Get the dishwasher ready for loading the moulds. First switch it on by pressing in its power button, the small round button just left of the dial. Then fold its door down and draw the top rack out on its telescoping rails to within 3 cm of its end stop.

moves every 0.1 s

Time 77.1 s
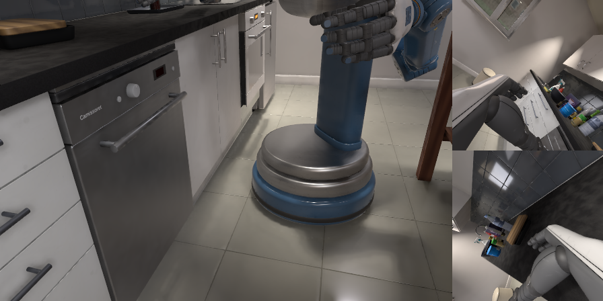C528 R437500573510514401406535496136t521485675i530648677m506649678r482650673l460647646e473513739 L546523428401515509509503599136t521515675i530352677m506351678r482350673l460353646e656572538

R501499501 L501499501
L492504504496501499500t500497501i500503501m500504500r500504500l500503501
L478511510490502498500t500493501i500507501m500507500r500507500l500505503
L464518514485503497500t500490501i500510501m500510500r500510500l500507504e488507506
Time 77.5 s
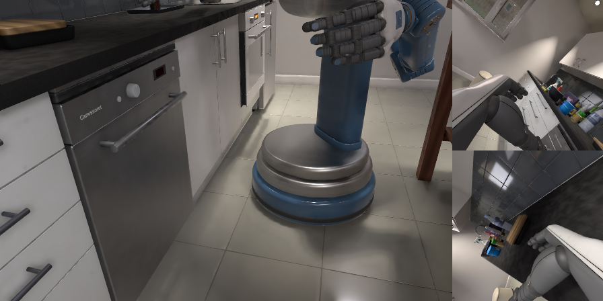C528 R437500573510514401406535496136t521485675i530648677m506649678r482650673l460647646e473513739 L540527431402517509512512599131t521510677i530358678m506356678r482356673l460356648e655573539

L458522517482503497500t500490500i500510500m500510500r500510500e501500500
L456523518481503497500t500490500i500509500m500511500r500511500l501506503e504498497
L456524518481503497500t500490500i500510500m500511500r500511500l501506503e497501496
L455523518481504497500t500490500i500510500m500511500r500511500l500508503e489504494
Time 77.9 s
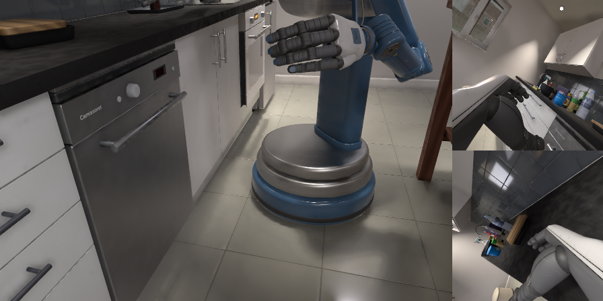C528 R437500573510514401406535496136t521485675i530648677m506649678r482650673l460647646e473513739 L524536437403523508516535592108t522498677i530369678m506369678r482368673l461364651e654573539

L455524518481504497500t500489500i500510500m500510500r500510500l500509503e488504490
L455523517481504497500t500489500i500510500m500510500r500510500l500507503e488503487
L455523517481503497500t500489500i500511500m500511500r500510500l500508501e484505487
L454523517481503497500t500490500i500511500m500511500r500511500l500509501e473510493
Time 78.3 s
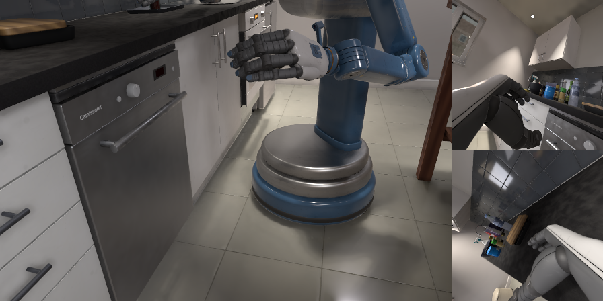C528 R437500573510514401406535496136t521485675i530648677m506649678r482650673l460647646e473513739 L503547445405530506523560576077t522483677i530385678m506384678r482383673l461377655e649574534

L453524517481503497500t500490500i500511500m500511500r500511500l500510500e459517503
L453523517481503497500t500491500i500511500m500511500r500511500l500509500e451519509
L453523518481503497500t500491500i500511500m500511500r500511500l500510500e457514504
L453522517480503497500t500491500i500506500m500511500r500511500l500510500e465509496
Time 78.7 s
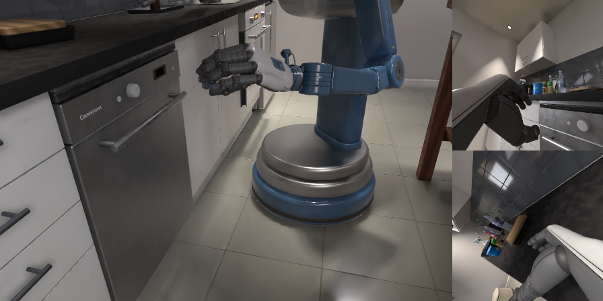C528 R436500573510514401406535496136t521485675i530648677m506649678r482650673l460647646e473513739 L483558452406534501529578556052t521472677i530399678m506399678r482398673l461390655e631581537

L453522517480503497500t500491500i500506500m500505500r500505500l500510500e465507494
L453523517481503497500t500501500i500502500m499500500r500504500l500509500e456509503
L452523518481503497500t500493498i500508498m500503499e451508508
L451522518480503497500t500499500i500502500m500502500l500501500e456505503
